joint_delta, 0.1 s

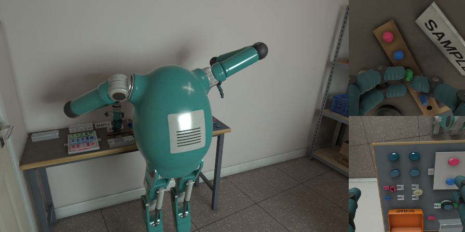R joints 72 127 -70 137 105 -69 -62, 251 -422 221, 0 -1 -100, 0 100 -1, 126, tips 0 -75 146, 12 74 147, -12 74 147. L joints 50 54 -52 114 -119 91 33, 387 200 20, 1 0 -100, 86 -51 1, 3, tips 0 12 129, 12 -10 131, -12 -7 130. Torso joints 470. Base. Camera -1089 453 722, 85 -37 -38, -40 -92 1

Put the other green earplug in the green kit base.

Ri500500500m500500500 L507505507509512509504497t500498499i500502499m500500500 B500500500
